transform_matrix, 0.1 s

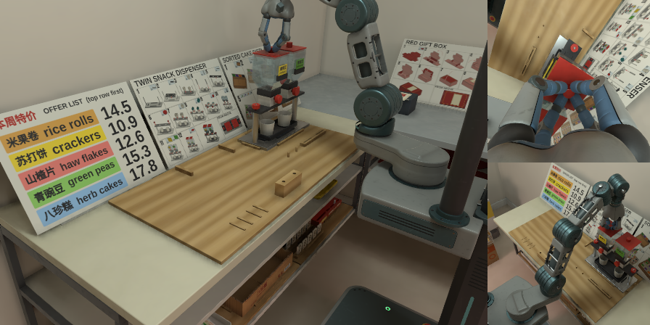R 608 -50 347, 11 7 -99, 98 -19 10, 14, tips 0 -16 155, 17 0 156, 0 17 156, -16 0 156. Base. Camera -143 1101 607, 53 -71 -45, -80 -61 2
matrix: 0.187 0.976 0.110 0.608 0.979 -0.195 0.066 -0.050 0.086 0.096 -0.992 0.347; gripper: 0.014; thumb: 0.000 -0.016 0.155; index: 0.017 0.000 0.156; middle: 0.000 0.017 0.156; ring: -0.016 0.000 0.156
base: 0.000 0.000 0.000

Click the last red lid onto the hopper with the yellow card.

matrix: 0.187 0.976 0.108 0.609 0.978 -0.195 0.069 -0.050 0.089 0.092 -0.992 0.345; gripper: 0.000; thumb: 0.000 0.003 0.143; index: -0.016 0.000 0.133; middle: 0.000 -0.016 0.133; ring: 0.016 -0.001 0.134
base: 0.000 0.000 -0.001
